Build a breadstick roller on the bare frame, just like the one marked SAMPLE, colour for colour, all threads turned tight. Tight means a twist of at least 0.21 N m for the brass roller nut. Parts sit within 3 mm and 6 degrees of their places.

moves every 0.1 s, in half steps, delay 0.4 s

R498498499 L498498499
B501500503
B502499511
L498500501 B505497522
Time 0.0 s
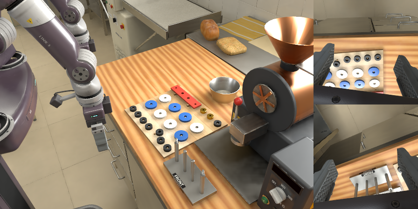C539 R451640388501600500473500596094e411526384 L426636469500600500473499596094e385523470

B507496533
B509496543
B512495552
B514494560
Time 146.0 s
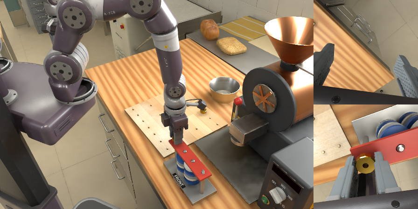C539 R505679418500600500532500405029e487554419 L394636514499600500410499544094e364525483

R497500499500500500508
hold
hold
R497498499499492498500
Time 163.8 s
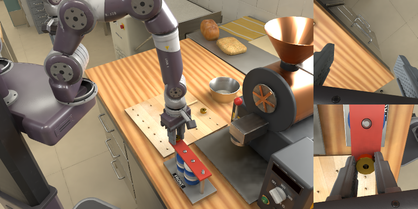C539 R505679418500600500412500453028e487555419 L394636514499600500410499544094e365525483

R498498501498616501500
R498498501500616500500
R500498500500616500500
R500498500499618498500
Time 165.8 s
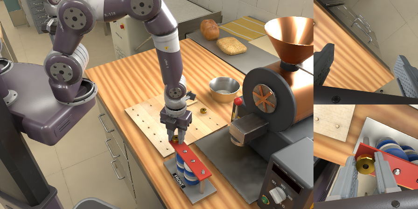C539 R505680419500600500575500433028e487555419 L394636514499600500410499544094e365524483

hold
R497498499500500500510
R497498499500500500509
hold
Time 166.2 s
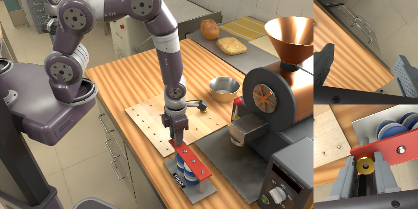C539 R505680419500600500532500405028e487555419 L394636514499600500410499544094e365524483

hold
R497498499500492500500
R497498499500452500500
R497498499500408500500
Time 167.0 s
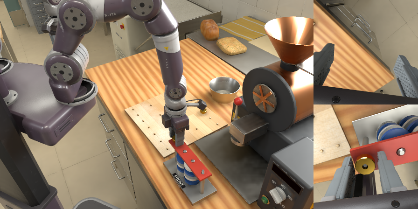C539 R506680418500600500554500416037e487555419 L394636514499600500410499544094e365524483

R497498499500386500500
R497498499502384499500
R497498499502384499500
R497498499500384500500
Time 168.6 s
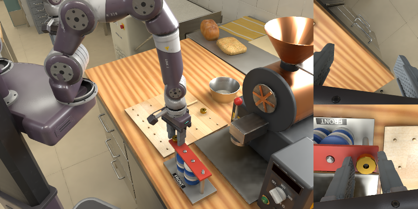C539 R505680418500600500421500561037e487555419 L394636514499600500410499544094e365524483

R497498499500384500500
R497498499500392500500
R497498499502432499500
hold
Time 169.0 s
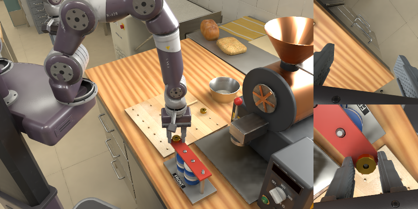C539 R505680418500600500402500479037e488555419 L394636514499600500410499544094e365524483

hold
hold
R496498502500500500463
hold
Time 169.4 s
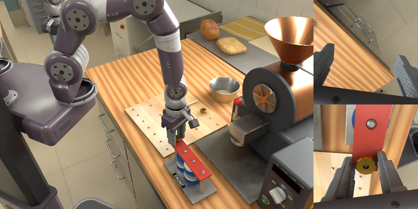C539 R505680418500600500434500425037e488555419 L394636514499600500410499544094e365524483

hold
hold
R497498499500508500500
R497498499500546500500
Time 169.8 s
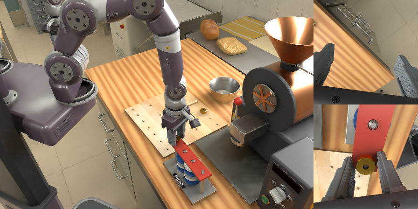C539 R505680418500600500434500425028e488555419 L394636514499600500410499544094e365524483

R497498499497586499500
R497498499497606499500
R498498501500606500500
R498498501500608500500
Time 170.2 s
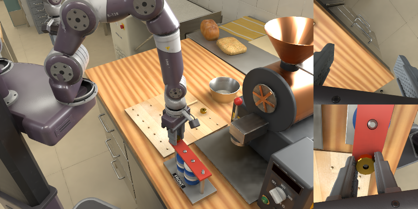C539 R505680418500600500424500435028e488555419 L394636514499600500410499544094e365524483

R498498501500608500500
R498498501500610500500
R498498501500610500500e493502499 Le501500502
R498498501498608501500
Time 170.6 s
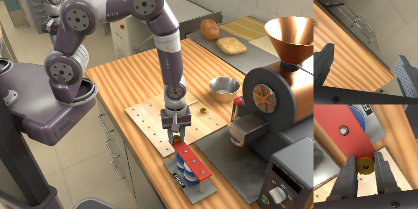C539 R505680418500600500400500509028e488555419 L394636514499600500410499544094e365524483

R500498500498606501500
R500498500500608500500
R500498500499608498500
R500498500499608498500
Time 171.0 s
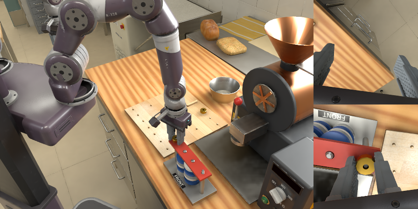C539 R505680418500600500431500573028e487555419 L394636514499600500410499544094e365524483

R500498500499608498500
R499498498497608499500
R499498498497606499500
R499498498500606500500
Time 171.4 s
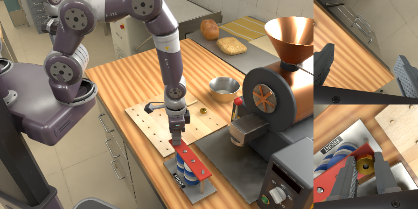C539 R505680419500600500506500600028e487555419 L394636514499600500410499544094e365524483

R499498498500608500500
R499498498498610501500
R499498498498610501500
R499498498498608501500
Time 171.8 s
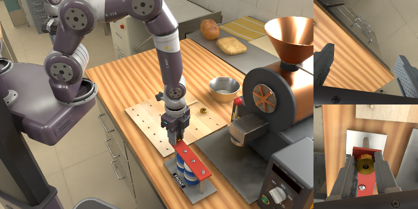C539 R505680419500600500582500557028e487555419 L394636514499600500410499544094e365524484

R499498498498602501500
R497498499499564498500
R498498501499524498500
hold
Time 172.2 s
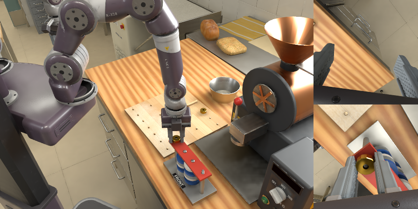C539 R505680419500600500599500489029e488555419 L394636514499600500410499544094e365524483

hold
R498498501500500500513
hold
R497498499
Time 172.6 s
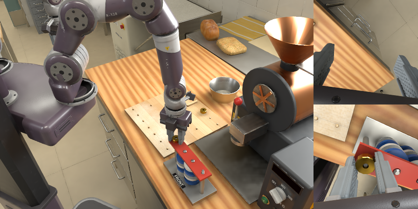C539 R505680418500600500588500452029e488555419 L394636514499600500410499544094e365524483

hold
hold
hold
R501478506500496500500
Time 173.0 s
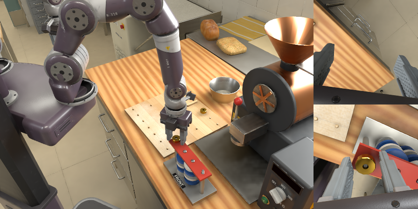C539 R506680418500600500588500452042e488555419 L394636514499600500410499544094e365524483

R506462517500488500500
R516472539500460500500
R527492560500434500500
R535512576501426502500
R539528584503426501500
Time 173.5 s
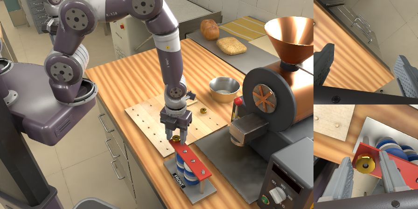C539 R506677419500600500589500454042e486552420 L394636514499600500410499544094e365524483

R542536586502424499500
R540536583502424499500
R539536584502422499500
R537538584502420499500
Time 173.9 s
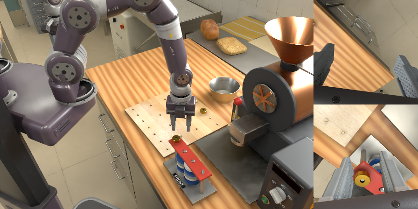C539 R513677433500600499600500499042e489556431 L394636514499600500410499544094e365524483

R540538585502420499500
R541538584504422500500
R540540585504420500500
R539538584502420499500
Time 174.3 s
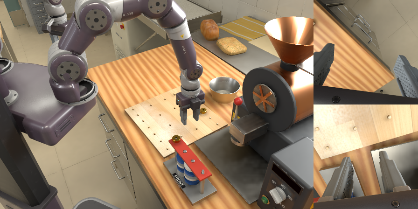C539 R522685451500600499584501554042e493567444 L394636514499600500410499544094e365524483

R539538584502422499500
R540538581504424498500
R532530567504436498500
R521522550502452499500
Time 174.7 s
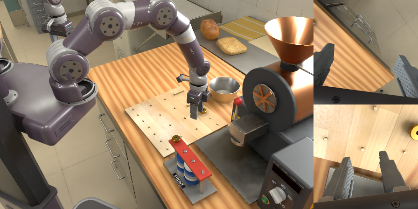C539 R531694470499600499540501592042e495581454 L394636514499600500410499544094e365524483

R511512526502474499500
hold
hold
hold
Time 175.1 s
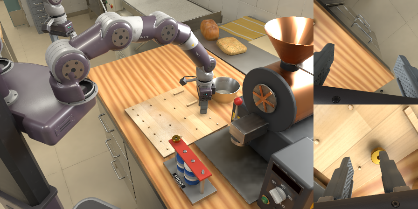C539 R539701486499600499490501599042e495597461 L394636514499600500410499544094e365524483

R497512504
R496526505
R496530502
R498524501501500497460
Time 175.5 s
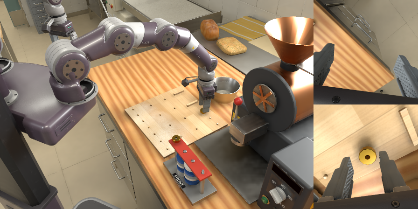C539 R540702488500600500482500598042e495599461 L394636514499600500410499544094e365524483

R497514499501500497460
R496504497500500500462
R496500497
R496496497
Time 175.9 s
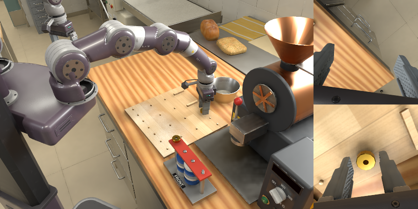C539 R540708489500600500483500598042e495605461 L394636514499600500410499544094e365524483

R497474499
R497448495500496500500
R493432470500482500500
R487434439500464500500
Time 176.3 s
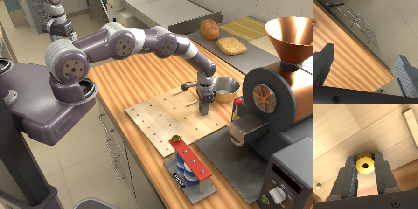C539 R540709489500600500483500598029e495606461 L394636514499600500410499544094e365524483

R484446413500448500500
R482458396498440501500
R482466395499438503500
R482466395499436503500
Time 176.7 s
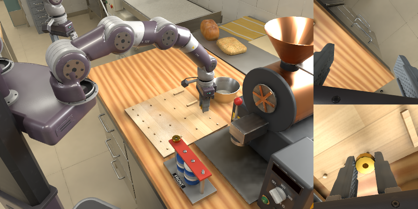C539 R539699484501600500473500596029e496590458 L394636514499600500410499544094e365524483

R482466395498434501500
R481466393498434501500
R481466393498436501500
R481466393498436501500
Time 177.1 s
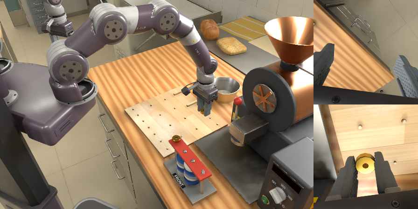C539 R536691463500600501434499575029e497576445 L394636514499600500410499544094e365524483

R481468393498434501500
R482468392500434500500
R483468394500436500500
R483466394497434499500
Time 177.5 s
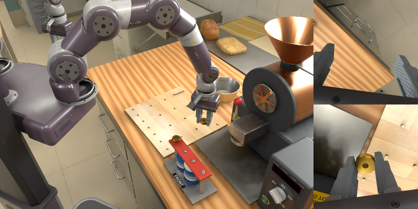C539 R533684440500600501407500536029e496566431 L394636514499600500410499544094e365524483

R482466395497434499500
R481466393498434501500
R482466392500434500500
R484468396500438500500
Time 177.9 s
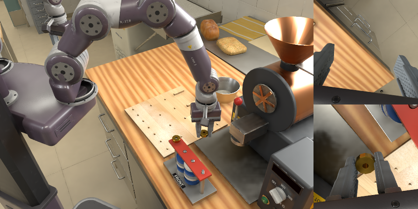C539 R529677418500600501401500488029e493559416 L394636514499600500410499544094e365524484

R485474411498446501500
R488480434498460501500
R492486463497478499500
hold
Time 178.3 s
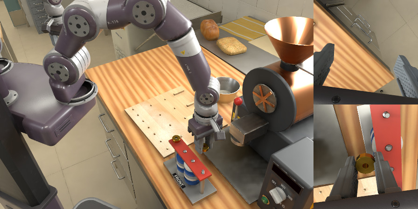C539 R526671398500600501415501448029e489555406 L394636514499600500410499544094e365524484

R498498501500498500500
R498498501
hold
R499500498 Le508492507
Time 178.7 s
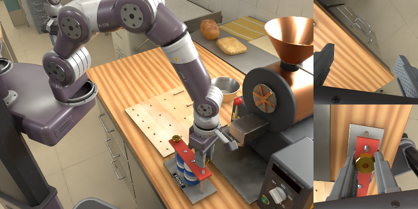C539 R524667383500600500434500425029e486553398 L394636513499600500410499544094e365524484

R496518500
R496536502
R495540503
R496530500
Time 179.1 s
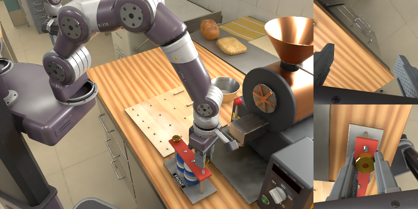C539 R524667383500600500434500425029e486553398 L394636514499600500410499544094e365524484

R497520499
R496514500
R498512501
R498512501
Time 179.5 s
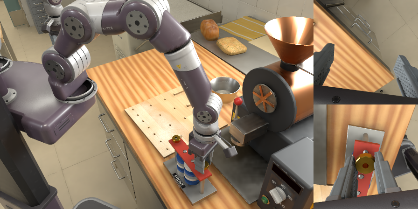C539 R524674383500600500434500425029e489558397 L394636514499600500410499544094e366523485

hold
hold
R497502499500548500500
R498502501498596501500
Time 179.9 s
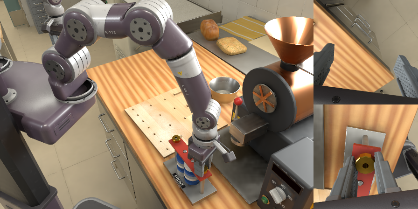C539 R524678383500600500434500425029e491561396 L394636514499600500410499544094e366523484

R498502501498612501500
R498502501500614500500
R500502500500616500500
R500502500500616500500
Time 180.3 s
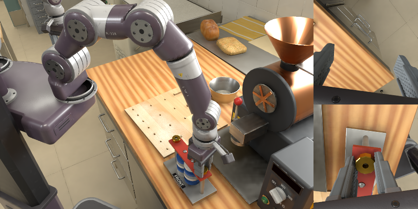C539 R524679383500600500418500443029e491562396 L394636514499600500410499544094e366523484

R499502498500614500500
R499502498500614500500
R499502498498616501500
R499502498500616500500
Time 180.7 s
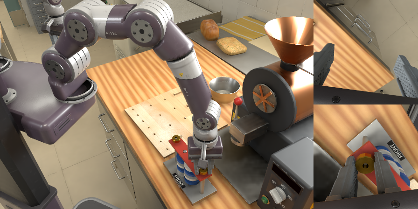C539 R524679383500600500403500524029e491562396 L394636514499600500410499544094e366523484

R499502498500616500500
R499502498500616500500
R497502499500614500500
R497502499500616500500
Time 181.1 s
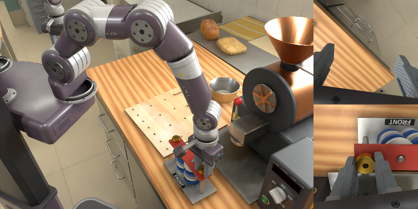C539 R524679383500600500454500589029e491562396 L394636514499600500410499544094e366523484

R496502497500616500500
R496502497498616501500
R497502499498616501500
R497502499500616500500
